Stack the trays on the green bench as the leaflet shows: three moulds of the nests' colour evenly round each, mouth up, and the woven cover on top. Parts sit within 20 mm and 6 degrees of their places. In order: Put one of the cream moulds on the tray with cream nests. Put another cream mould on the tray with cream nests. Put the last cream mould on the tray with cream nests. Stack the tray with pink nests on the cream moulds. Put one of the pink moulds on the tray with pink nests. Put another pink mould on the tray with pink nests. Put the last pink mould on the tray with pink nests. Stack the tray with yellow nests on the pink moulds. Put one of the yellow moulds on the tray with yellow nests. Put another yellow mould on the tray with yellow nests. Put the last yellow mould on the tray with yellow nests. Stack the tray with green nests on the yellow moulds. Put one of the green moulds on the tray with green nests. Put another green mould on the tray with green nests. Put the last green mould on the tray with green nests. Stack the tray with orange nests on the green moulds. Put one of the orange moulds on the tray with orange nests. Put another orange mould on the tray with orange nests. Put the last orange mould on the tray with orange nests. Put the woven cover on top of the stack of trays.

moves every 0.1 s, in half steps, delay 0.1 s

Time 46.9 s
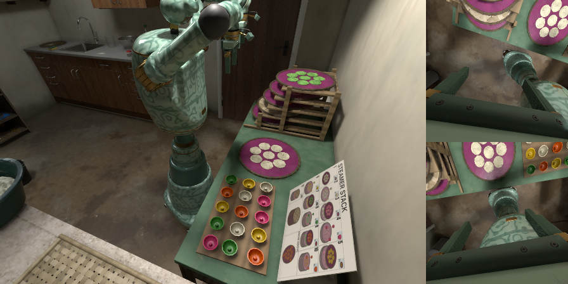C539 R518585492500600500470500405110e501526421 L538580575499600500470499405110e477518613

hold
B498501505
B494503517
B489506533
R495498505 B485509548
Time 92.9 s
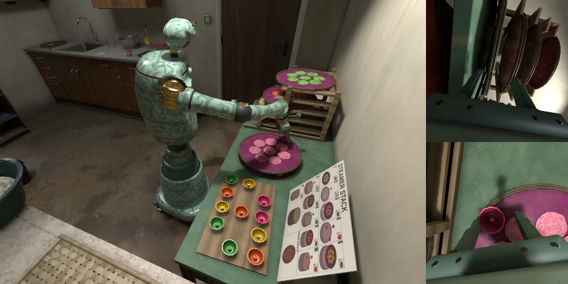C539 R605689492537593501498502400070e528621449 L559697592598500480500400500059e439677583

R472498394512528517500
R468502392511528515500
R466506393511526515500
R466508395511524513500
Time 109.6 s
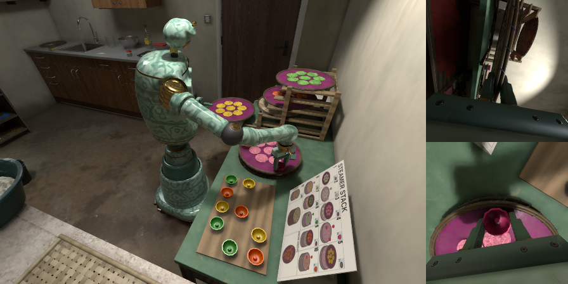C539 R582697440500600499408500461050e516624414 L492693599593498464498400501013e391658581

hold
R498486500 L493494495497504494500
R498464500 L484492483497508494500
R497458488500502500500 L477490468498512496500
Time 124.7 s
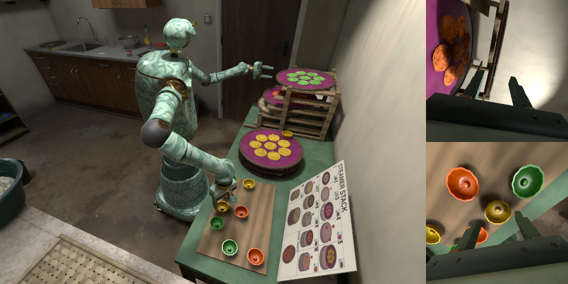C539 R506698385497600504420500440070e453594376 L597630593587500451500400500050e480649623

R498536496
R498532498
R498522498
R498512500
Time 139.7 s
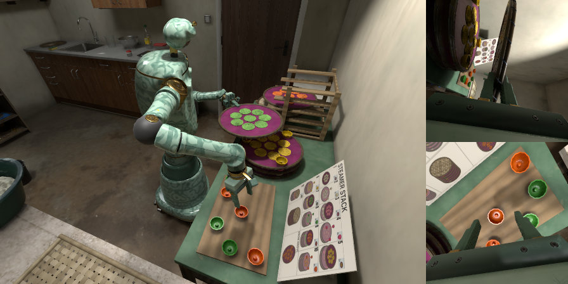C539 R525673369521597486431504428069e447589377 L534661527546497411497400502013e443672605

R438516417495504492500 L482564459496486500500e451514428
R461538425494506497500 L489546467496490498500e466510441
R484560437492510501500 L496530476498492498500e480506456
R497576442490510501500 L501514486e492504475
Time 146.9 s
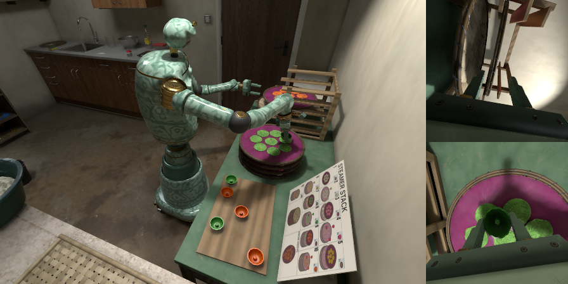C539 R596672474527596503477509403049e524616426 L581664599588500453500400500049e461665614

R541516597487482487500
R536514581489484489500
R523514556493488491500
R513510529495492494500
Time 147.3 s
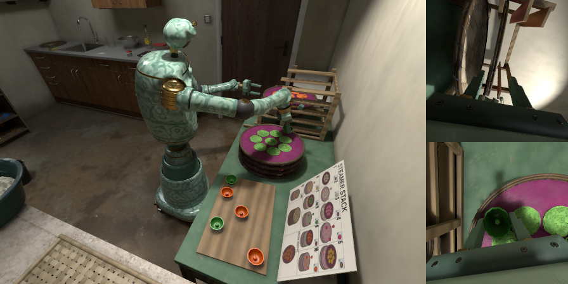C539 R604675494534594499491502400049e530614448 L581664599588500453500400500049e461665614

R505506510
hold
hold
hold
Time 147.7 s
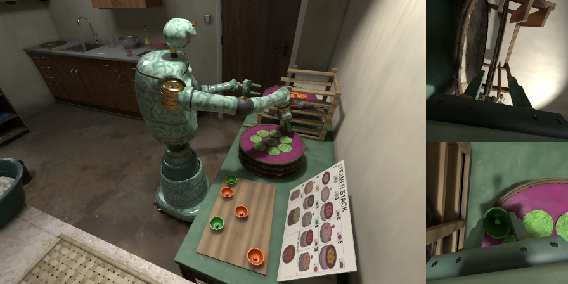C539 R606676498536593498494500400049e530615453 L581664599588500452500400500049e461665614

hold
hold
L498502500
hold
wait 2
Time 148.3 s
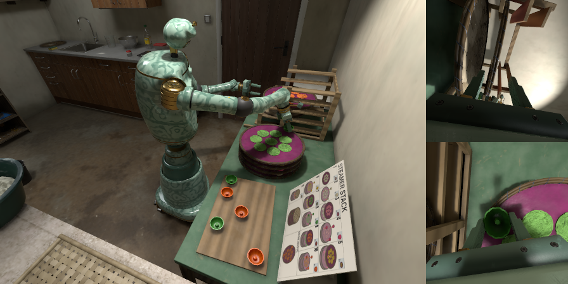C539 R606676498536593498494500400049e530615453 L581664599588500452500400500049e461665614

R498510496
R497520492
R497520492
R498512496500500500521
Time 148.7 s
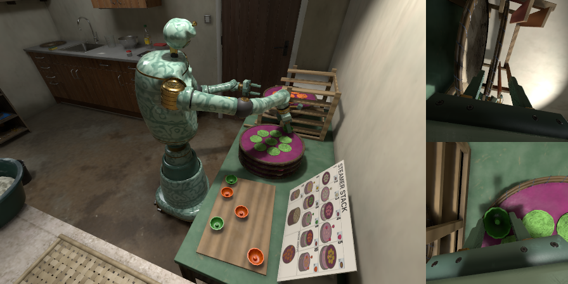C539 R606679498536593498494500400049e530616453 L581664599588500452500400500049e461665614

hold
hold
hold
R500494500
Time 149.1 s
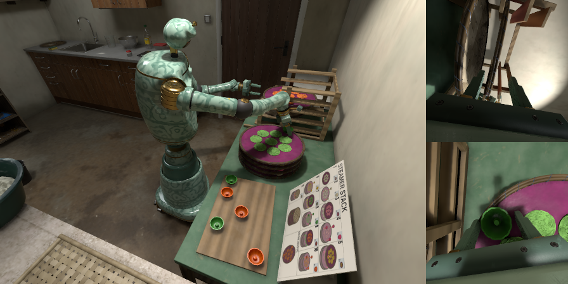C539 R606680497536593498494500400070e529617453 L581664599588500452500400500049e461665614

R500476500
R496456498
R477454488503502508500
R456462476505502516500
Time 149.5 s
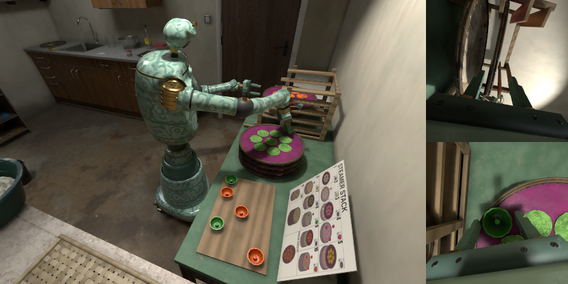C539 R605676497537593498494500400070e530614451 L581664599588500452500400500049e461665614

R432472460508502521500
R413480448511502527500
R406494436511502527500
R405506432508504523500
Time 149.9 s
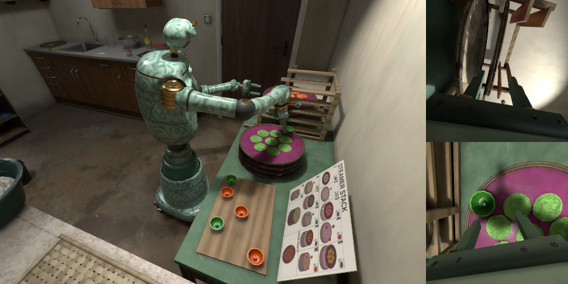C539 R592669489523597503492505400070e528610435 L581664599588500452500400500049e461665614

R407516428504506518500
R411520424501506512500
R411522424501504510500
R411520426499504510500
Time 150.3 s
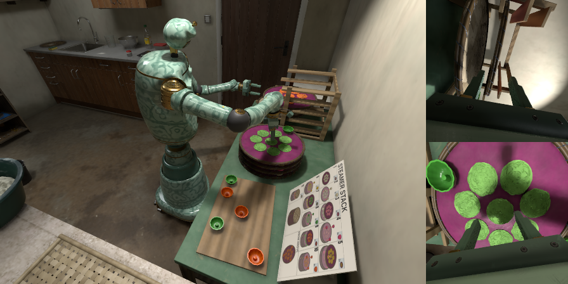C539 R573672474512599506488507401070e520610415 L581664599588500452500400500049e461665614

R409516426499504514500
R407510428501502516500
R403508431501500516500
R403508431501498516500
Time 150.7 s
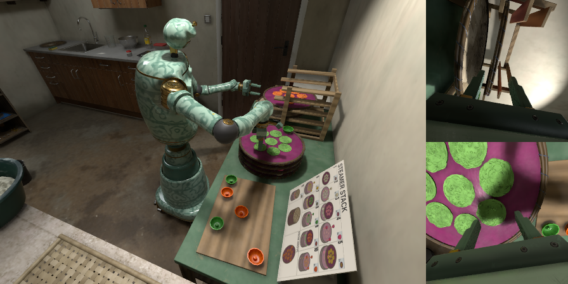C539 R555675458504600506486506401070e507610398 L581664599588500452500400500049e461665614

R405514428502498518500
R409522428499498516500
R415534427497496514500
R423546429497496510500
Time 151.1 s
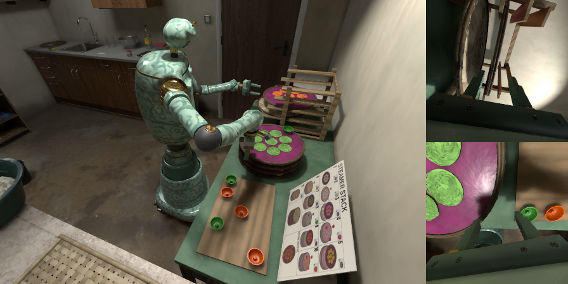C539 R535678443493600506486505401070e490608386 L581664599588500452500400500049e461665614

R433560432495496507500
R444566437494494505500
R460562454496496502500
R477550472496498500500
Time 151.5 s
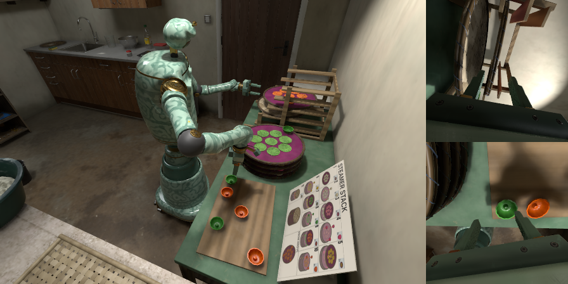C539 R521691428488599503490502401070e478608381 L581664599588500452500400500049e461665614

R489528487
hold
hold
hold
